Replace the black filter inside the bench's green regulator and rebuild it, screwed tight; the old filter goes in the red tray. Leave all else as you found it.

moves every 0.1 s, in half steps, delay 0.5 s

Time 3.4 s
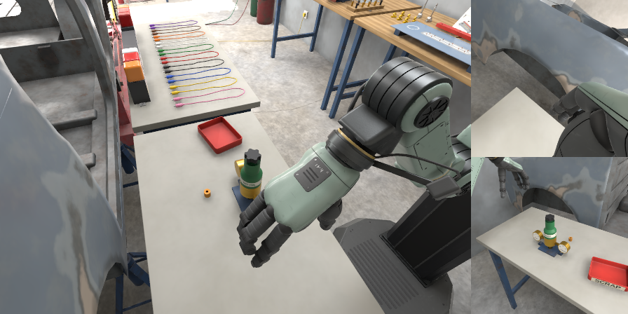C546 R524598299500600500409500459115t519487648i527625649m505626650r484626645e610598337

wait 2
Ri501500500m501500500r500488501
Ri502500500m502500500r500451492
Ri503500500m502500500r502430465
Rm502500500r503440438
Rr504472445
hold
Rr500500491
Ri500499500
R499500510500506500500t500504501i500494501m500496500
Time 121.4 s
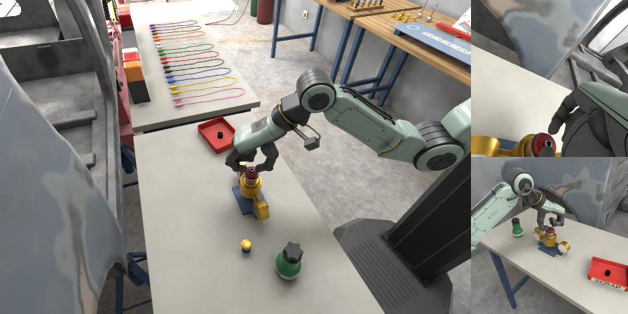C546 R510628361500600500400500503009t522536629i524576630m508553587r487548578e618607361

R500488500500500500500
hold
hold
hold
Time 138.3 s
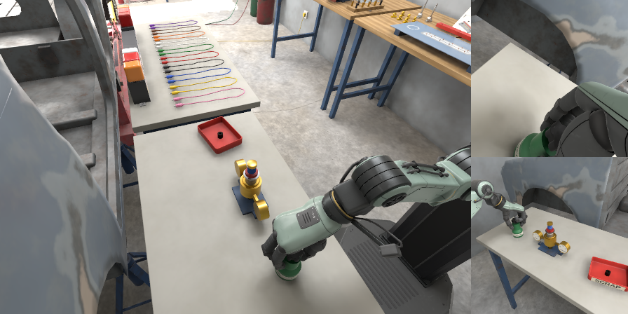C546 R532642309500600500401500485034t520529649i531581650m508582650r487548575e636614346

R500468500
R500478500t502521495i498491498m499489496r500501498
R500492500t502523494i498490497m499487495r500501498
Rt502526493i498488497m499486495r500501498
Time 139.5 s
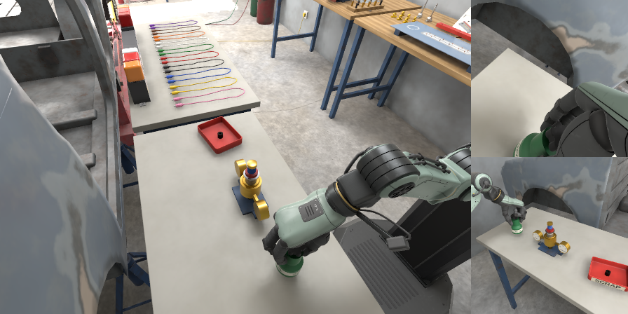C546 R532633309500600500401500483032t519530649i531581650m507582650r487551567e634613345

R466440583500470498500
R466440583500472500500
R468440581500472500500
R468440581500472500500
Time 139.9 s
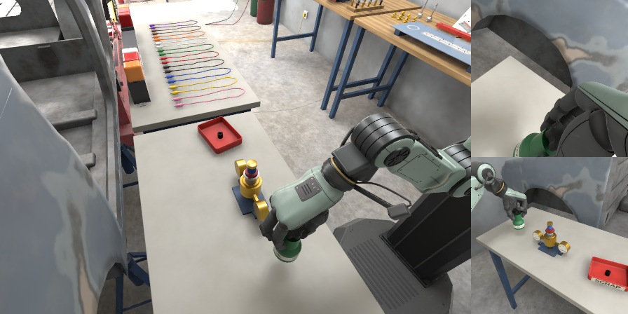C546 R528623317500600500405500470032t519530649i531581650m507582650r487551567e627611348

R468440581500472500500
R469444579500474498500
R474460568500478498500
R477476556500482500500
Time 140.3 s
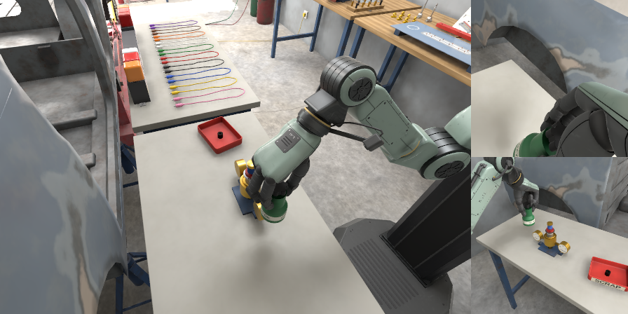C546 R521610335500600500414500449032t519530649i531581650m507582650r487551567e614604357

R482494545500486500500
R487506535500490500500
R494508520500494500500
R497500506
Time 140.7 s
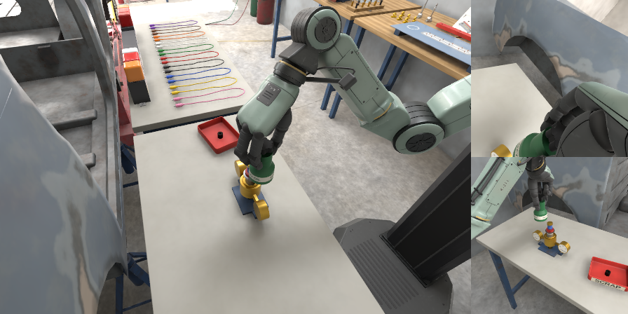C546 R514599352500600500426500433032t519530649i531581650m507582650r487551567e601593368

hold
hold
hold
hold
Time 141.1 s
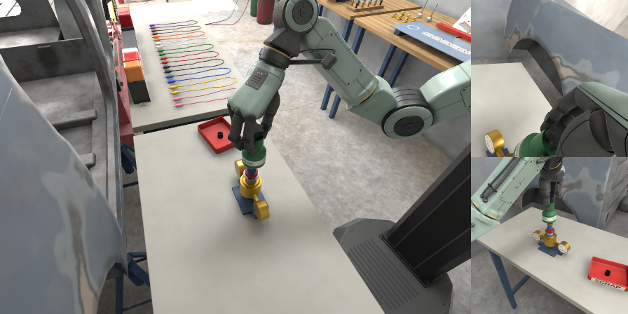C546 R511599360501600500432500427032t519530649i531581650m507582650r487551567e598589373

R500516500
R500530500
R502536500
R502534500
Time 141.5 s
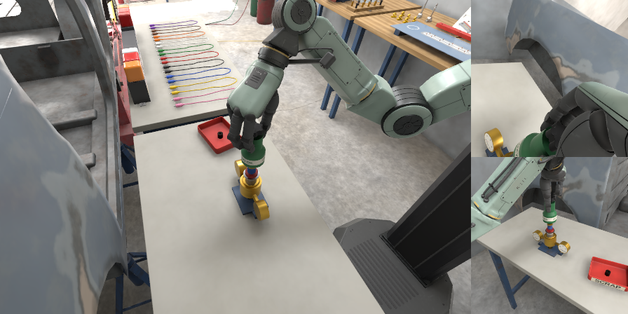C546 R511599360500600500432500427032t519530649i531581650m507582650r487551567e598589373

R502536500
R500532500
R500528500
R500524500
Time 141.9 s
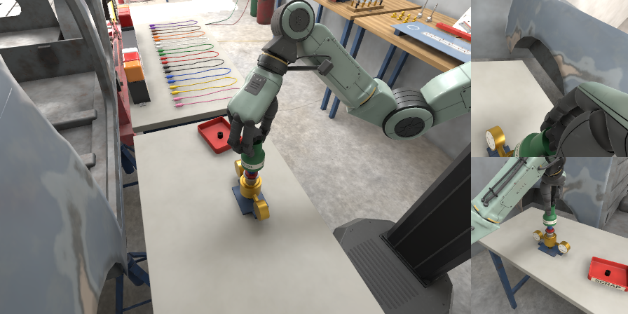C546 R511604360501600500432500427032t519530649i531581650m507582650r487551567e600591372

R500520500
R500520500
R502520500
R502518498
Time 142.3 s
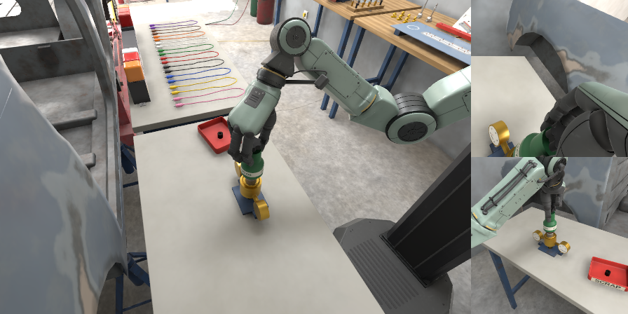C546 R511611360501600500432500427032t519530649i531581650m507582650r487551567e602594372

R500514498t501525493
R500510500
hold
hold
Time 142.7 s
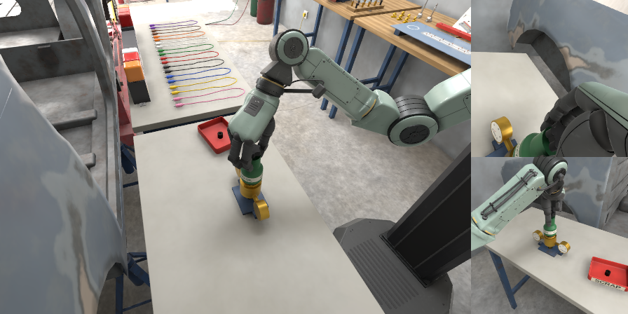C546 R511617360501600500432500427032t519530649i531581650m507582650r487551567e604596371

R500502500500508500500
R500502500500520500500
R500502500500536500500
R500502500500550500500
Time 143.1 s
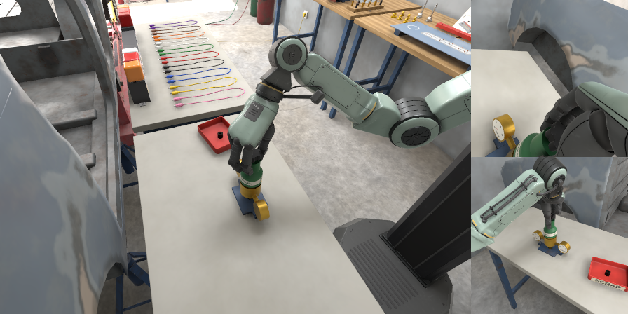C546 R511619360500600500432500427032t519530649i531580650m507582650r487551567e605596371

R500502500500564500500
R500502500502576500500
R500502500502580500500
R500502500500582500500
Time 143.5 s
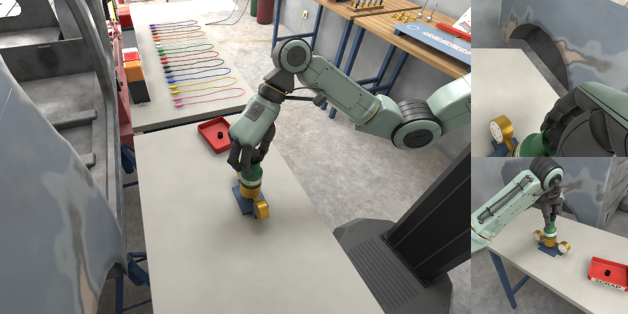C546 R511619360500600500422500438032t518530649i531580650m507582650r487551567e608599370

R502502502500580500500
R502502502502580500500
R502502500502580498500
R502502500502580498500t503520495i499491497m500489496
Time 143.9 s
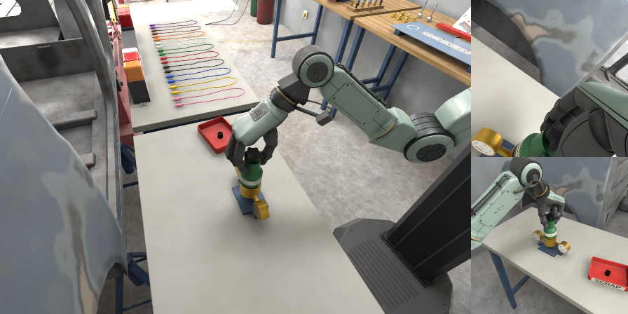C546 R511619360500600500401500487032t518530649i531580650m507582650r487551567e615604363

R502502500502570498500t501507499i499496499m500495499
R502502500500558500500t500499500i499500500m500500501
R502500500500534500500i499500500m500501500
R502496498t499499500i500501500
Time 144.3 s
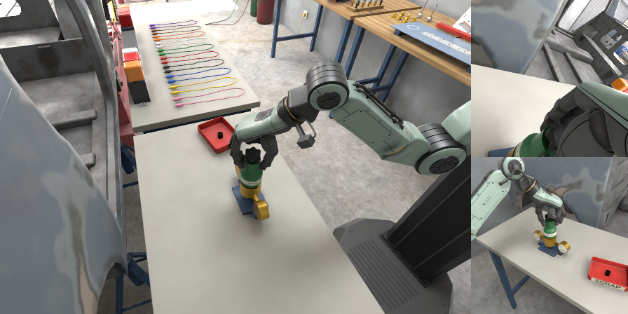C546 R511619360500600499412500547032t518530648i531581650m507582650r487551567e615604355

R509490489500502498500m500501499
R518486480t500497500i500501500m500502500
R539488493t500496500i499503499m500503499r500499503
R553494515t501497500r500499506
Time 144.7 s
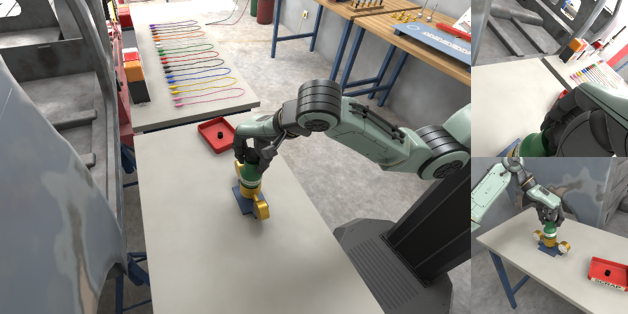C546 R511619360499600500439500579036t518528649i531582650m507583651r487551567e610600350

R519496540i497492498r500499506
R467496553500498500500i498488498m501500500r500499507
R446500523t501500500i499495499r500499506
R452502480i500500501r500499505
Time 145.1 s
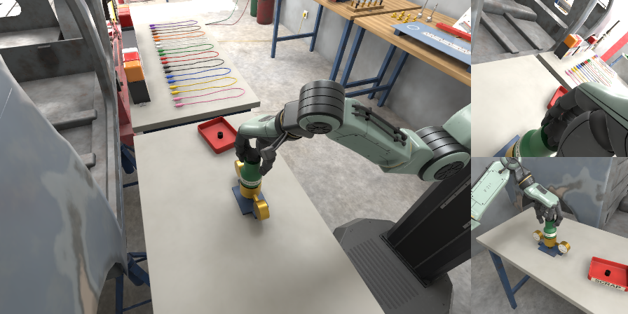C546 R515618359500600500440500580047t518526649i533595651m507589651r487551568e611602349

R453500462
R449500465t510507500i501501501
R476500452t511512500
R518502435t506512499
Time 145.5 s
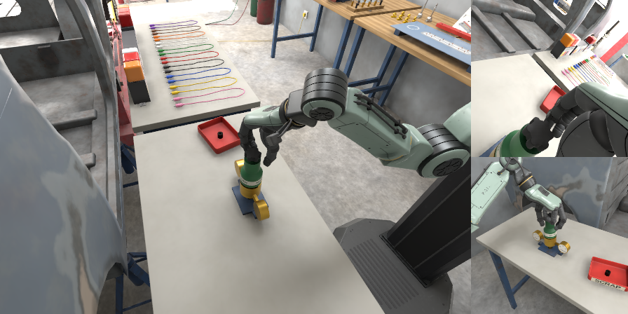C546 R512617367501600500440501580045t516523649i530586649m508588650r487549577e609600353

R545500468t501503500
R554496519t498499500
R564500542m498493499
R564502544t498498500m497486497
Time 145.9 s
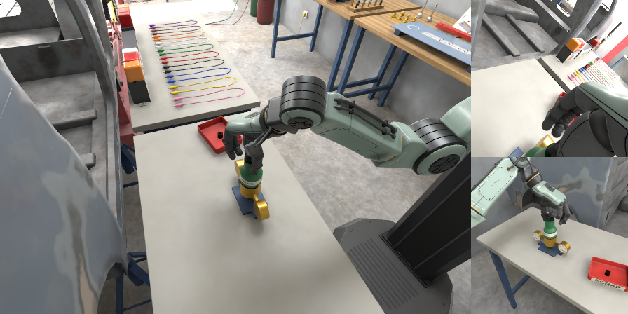C546 R505617358501600500439500580045t520523649i531588650m508588650r487549579e604595348

R524502550i497491499m499487497
R467500551i497488498m500498499
R446502519i499496499m500502501
R452504480i501500500
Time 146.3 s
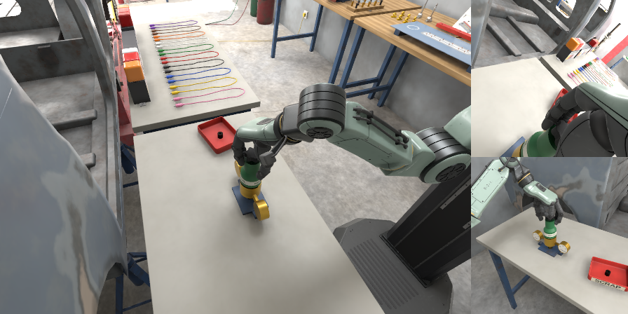C546 R513617356499600500439499579050t521526649i532592651m510599652r487549579e609600348

R451500465i501502501m500502501
R449496467t509507500
R476498454t509512500
R518500437t505511500
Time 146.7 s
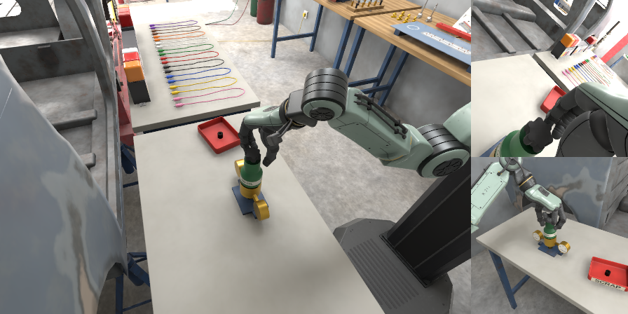C546 R512617366500600500439501580044t517523649i530586649m508586649r487549579e609600353

R547500468t500503500
R556498519t498499500
R564502544m499493498
R564502544t499498500m498485497
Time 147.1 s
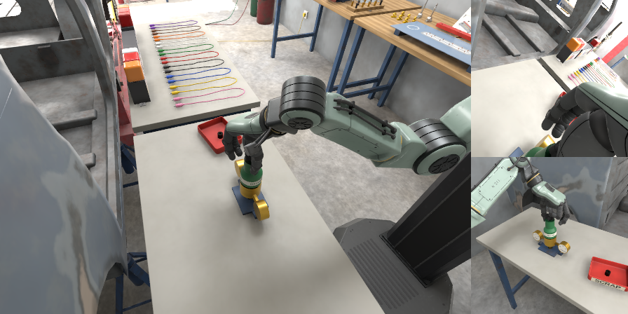C546 R505617357501600500439500580045t520524649i531588650m508588650r487549579e604595348

R522502548i497490499m499488497
R467500551i498488499m500497500
R446502521i499495499m500502501
R451504482i500500499
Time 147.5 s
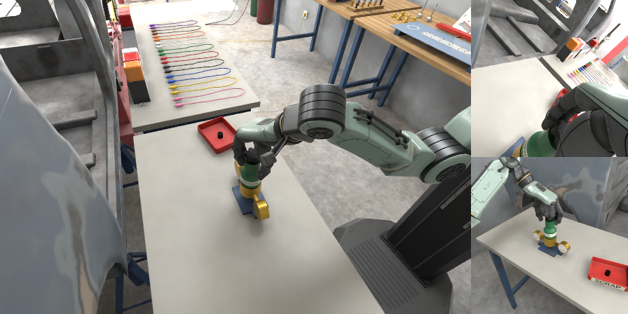C546 R514617358499600500439499579051t520526649i533596651m508596651r487549579e611602349

R453500468i500502500
R449496469t508507500
R476498452t508512500
R518500435t505512499
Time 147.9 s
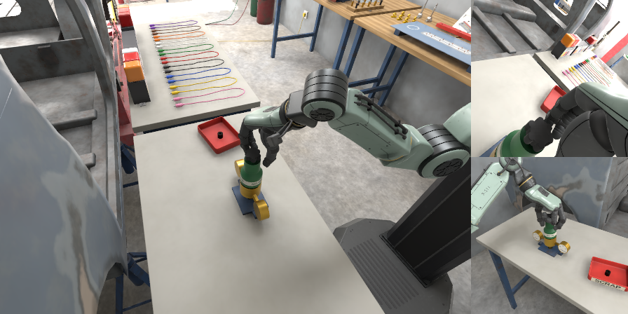C546 R512618366500600500439501580044t517522649i530586650m508586650r487549579e609600353

R545500470t501503500
R551498519t499499500
R532508541t498497500m499493498
R505516537m498486497
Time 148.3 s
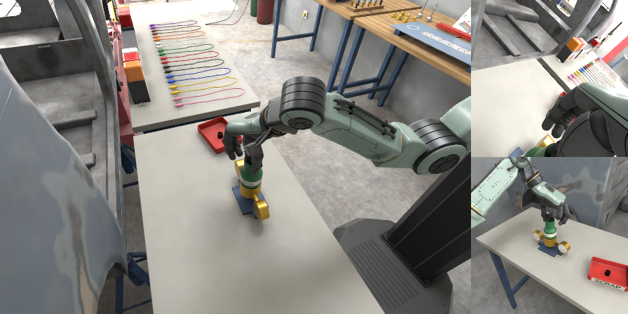C546 R505617357501600500439500580045t520523649i531588650m508587650r487549579e604595348

R494514520m499489497
Ri500498500m500497499
Ri500499500m500502501
hold
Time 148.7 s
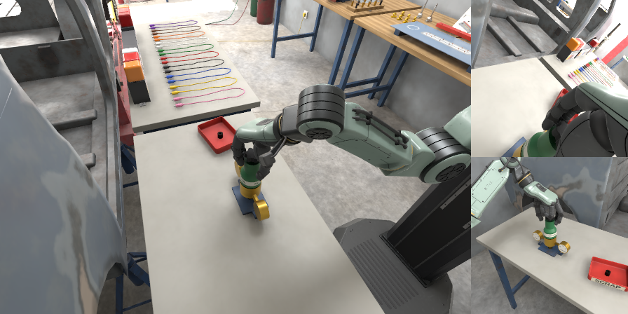C546 R512618357499600500439500579047t520526649i531590650m508594651r487549579e610600349

Rm500502501
hold
R503496494
R512488483
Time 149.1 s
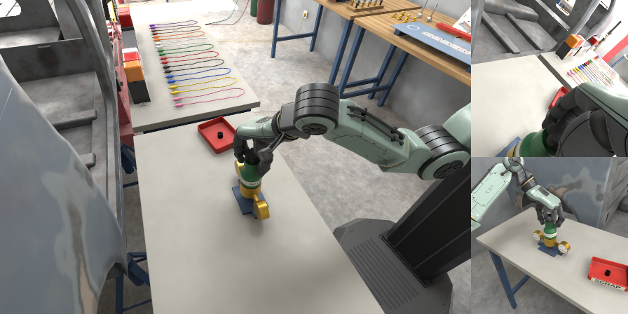C546 R511620360500600500439500580043t520524648i531587650m508586649r487549579e610600350

R527486486
R549492509
R539496532i499493499m500495498
R493496552i498487498m500498499
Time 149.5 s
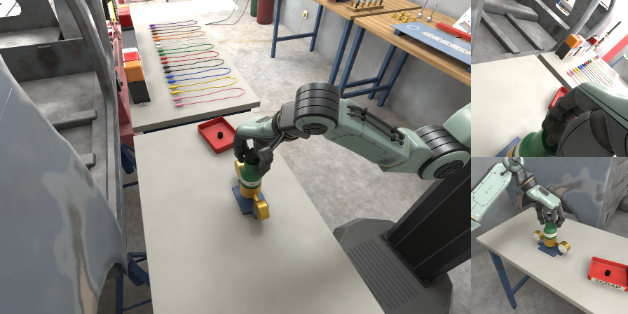C546 R512619359500600500439500580044t520524648i531587650m508588650r487549579e610600350

R454498542i499490499
R448502499i500498500
R453504468i500502500
R447500465t507505500i500503500
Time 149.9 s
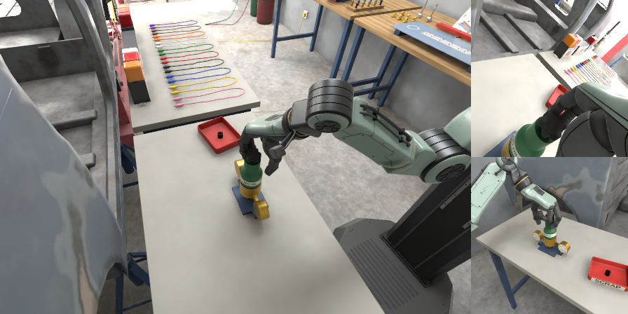C546 R518618362500600500439500580047t520524648i531593651m508588650r487549579e614604351

R459500462t510511500
R499502442t507514500
R535502447t503507500
R553498495t499500500
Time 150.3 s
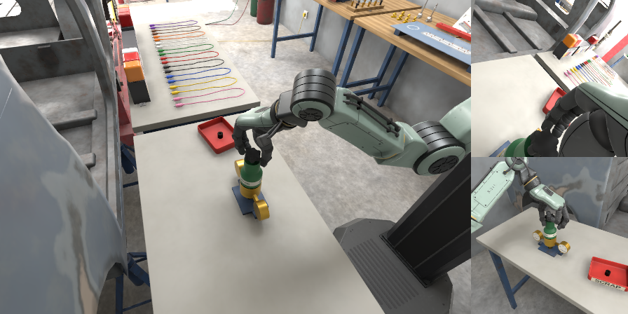C546 R509618363501600499439501579051t512516648i531585650m508587649r487549579e607598351

R559498534t498497500m500498500
R570502545m498490498
R548502547i499496500m498486498
R493502554t499499500i498488500m499493499
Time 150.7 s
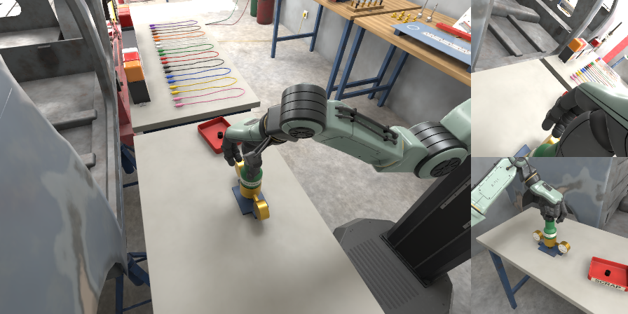C546 R506618354501600500439501579041t522527649i531587649m508587649r487549579e604596347

R452502540i499491499m500499500
R448502497i500498500m501502500
R455502470i500501500
R449498469t506505500
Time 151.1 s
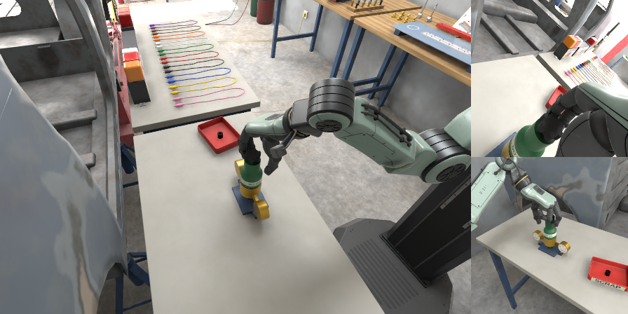C546 R518618362499600500439500579046t520525649i531593650m508587649r487549579e614604351

R459498462t510511500
R497500442t507514499i500501500
R535500449t502507500
R553498495t499500500
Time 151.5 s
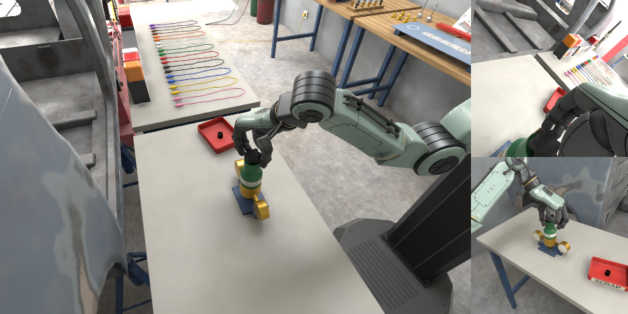C546 R509618363501600499439501579051t512516648i531586650m508587649r487549579e607599351

R559498534t498497500m499498500
R570502547m497490498
R548502547m498486497
R493502554i498488499m499493499
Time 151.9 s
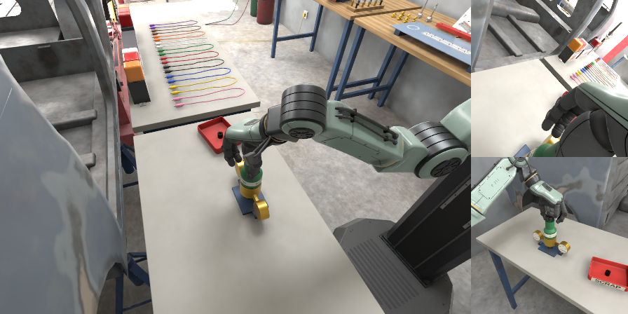C546 R507618353500600500439500580042t522527648i531587650m509590650r487549579e606597346

R452502540i499491499m500500501
R448502499i500498500
R455502470i500501500
R449498467t506505501
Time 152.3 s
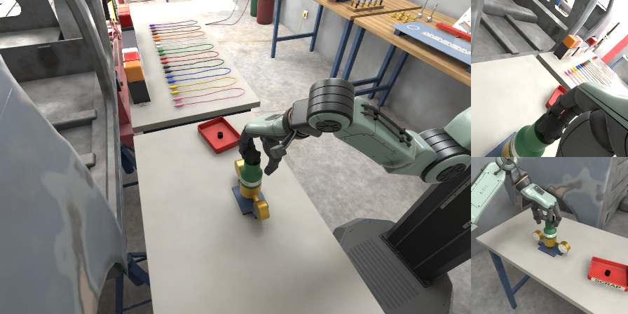C546 R518618362499600500439500579046t520525648i531593650m508587649r487549579e614604351

R459498462t509511501
R497500442t507514500i500501500
R533500449t502506499
R553498495t499500499
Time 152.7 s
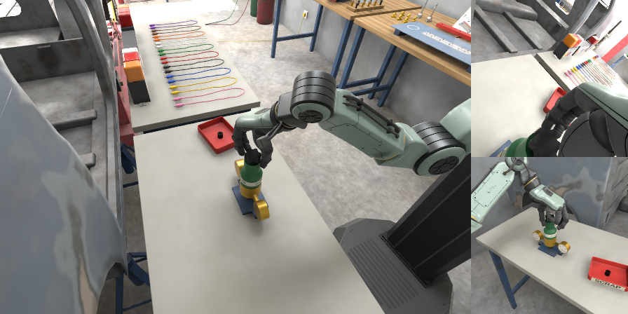C546 R509618363501600499439501579051t512516648i531586650m508587650r487549579e607599351

R559498534t498497500m500498499
R570502547m498489497
R548502547m499486497
R493502554i497488499
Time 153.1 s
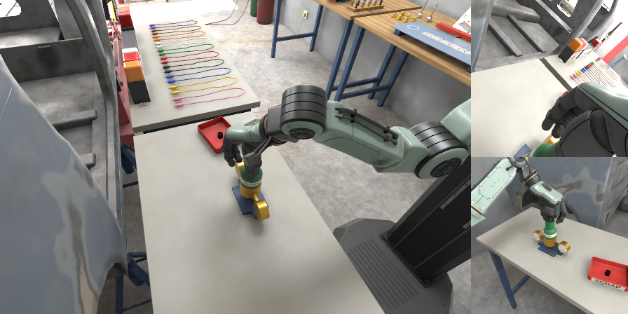C546 R507618353500600500439500580042t522527649i531587650m508590651r487549579e606597346

R452500540i499491499m500500501
R448502499i500498500m500502501
R455502470i500501500
R449498467t506505500
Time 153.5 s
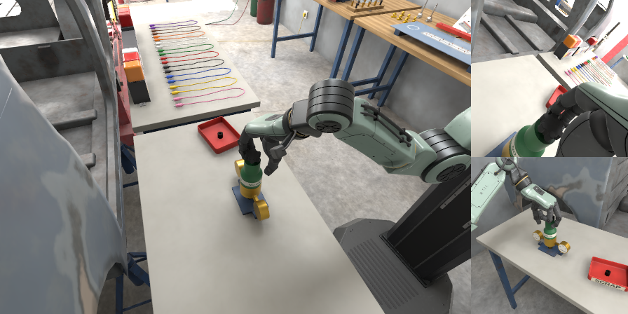C546 R517618361499600500439500579049t520525649i532597650m508588650r487549579e613603349

R459498462t510511500
R497500442t507513499
R535502449t502506499
R553500497t499500500
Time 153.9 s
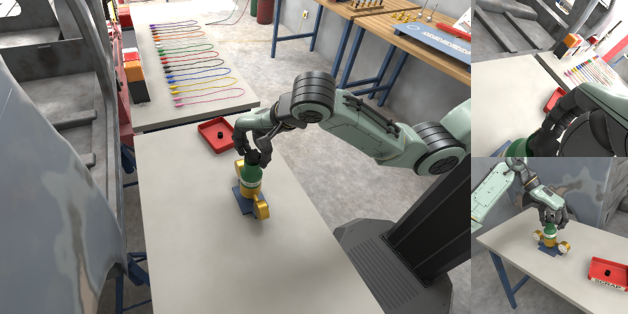C546 R509618363501600499439501579052t512516649i530586650m508587650r487549579e607599351

R559498534t498498500
R568502544m498490497
R548502547i499496500m498486497
R495502556t499499500i497488499m499493498
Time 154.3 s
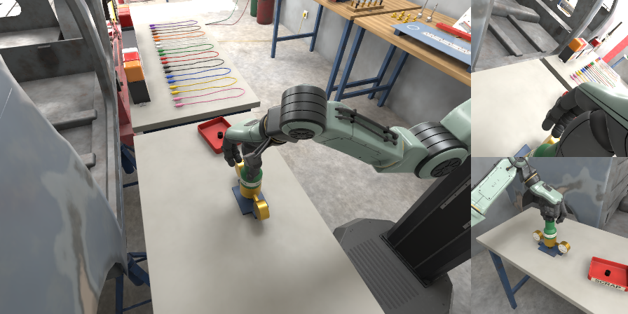C546 R507618353500600500439500580042t522527648i530587650m509590651r487549579e606597346

R454500542i499490499m500499500
R448502499i500498500m500502501
R455502470i500501500
R449498465
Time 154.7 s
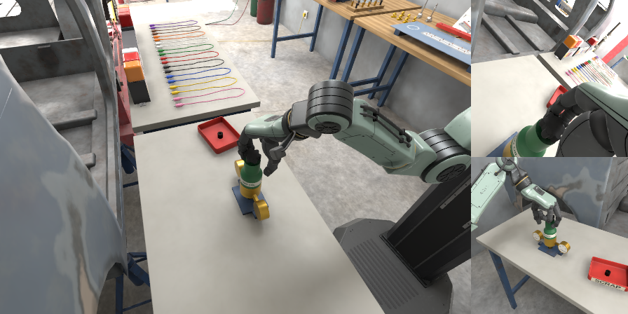C546 R518618362499600500439500579046t520525648i531594650m508587649r487549579e614604351

R458498456t516507501
R492498437t516515501
R531502449t506508500
R553500497t499501500
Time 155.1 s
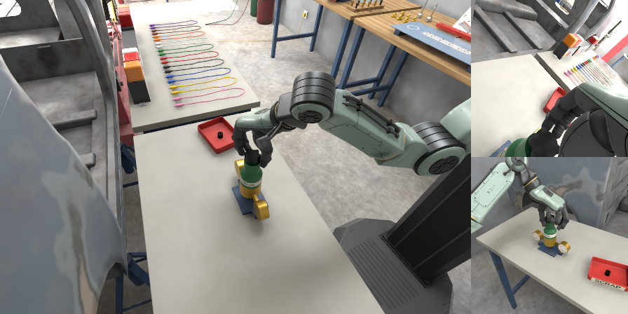C546 R510619364501600500439501579048t506519647i530586650m508587650r487549579e607599351

R561498536t496498500
R572502551m497491498
R552502551m497485497
R497502556i497489499
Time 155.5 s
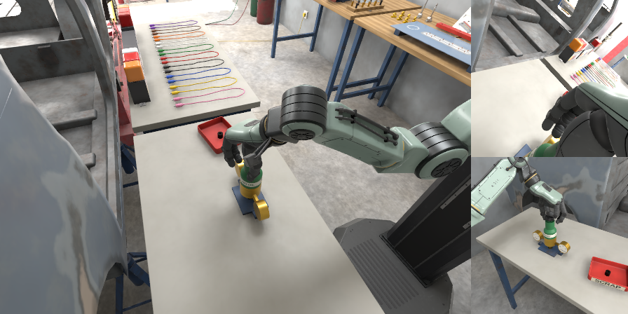C546 R507619353500600500439500579042t523527649i530587650m508589650r487549579e606597346

R454500540i499491500m500499500
R448502497i500498500m501502500
R453502470i500501500
R447498467t507504500
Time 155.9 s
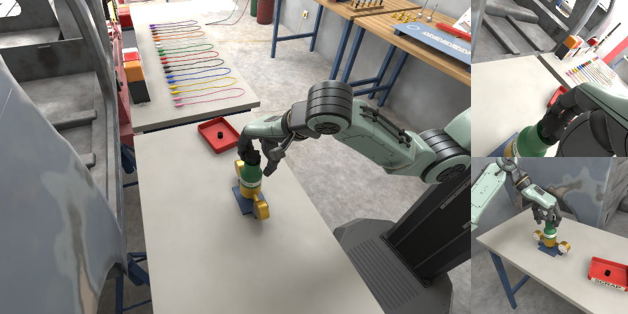C546 R518618362499600500439500579046t520525649i531594650m508587650r487549579e614604351

R459496460t514509500
R495498441t512515499
R533502449t504507499
R553500495t499500500
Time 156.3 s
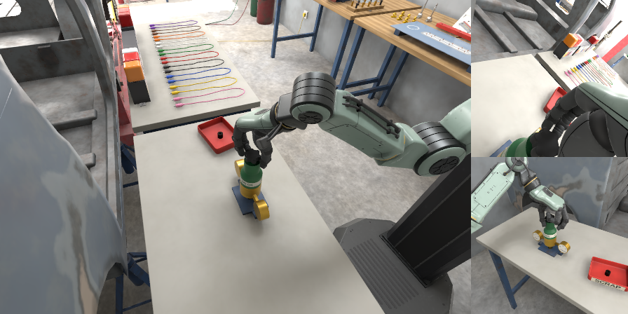C546 R509619364501600500439501579050t508517648i530586650m508587649r487549579e607599351

R543502534t497498501
R520514544m497491499
R499514530m497487498
R495508514m498492499
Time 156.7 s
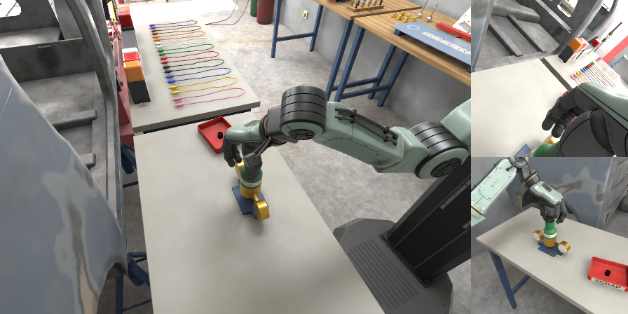C546 R506619354500600500439500579042t522526648i530588650m508587649r487549579e604596347

Rm499499500
Rm500502500
hold
Rm501502500
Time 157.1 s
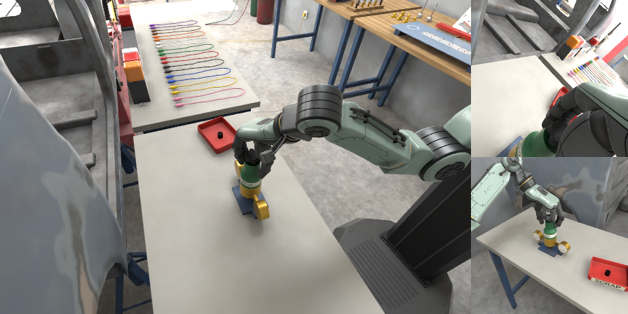C546 R511620360500600500439500579044t520525649i531588650m508587650r487549579e610601350

R500500500500498500500t500499499i500501500m501502500
R498500498500486500500t500497499i500502500m500503500
R500500500500468500500t500497500
R502500502500446500500
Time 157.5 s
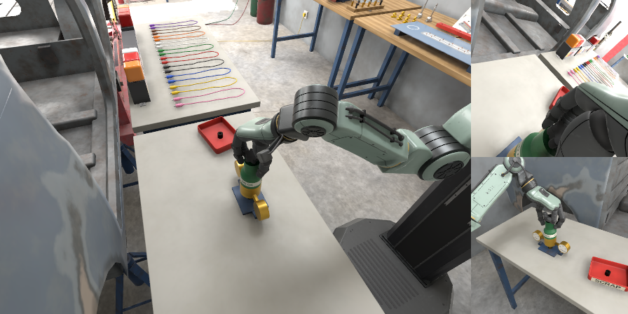C546 R511621360500600500439500580043t520525649i530588650m508586650r487549579e610600350

R502500502500428500500
R500498502500422500500
R500500500498420500500
R500500498498420502500
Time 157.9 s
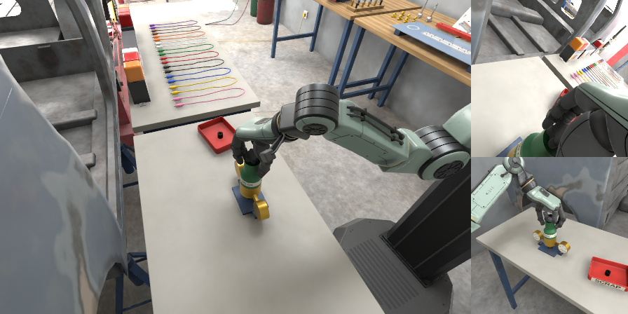C546 R511621360500600500430500572048t520523648i530589650m508590649r487549579e611602351

R500500500498422502500
R500498502498422500500
R500500502498422500500
R500500500498420500500
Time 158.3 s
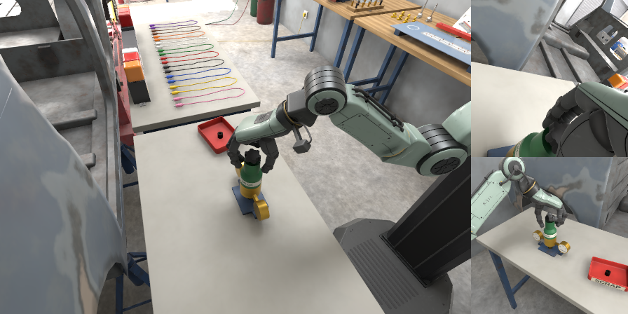C546 R511621360501600501403501522049t520522649i530590650m508590649r487549579e616605358

R500500500498418500500
R500498500498416500500
R500498500498418500500t500502500
R500498500498432500500t500505500i500496500m500496500
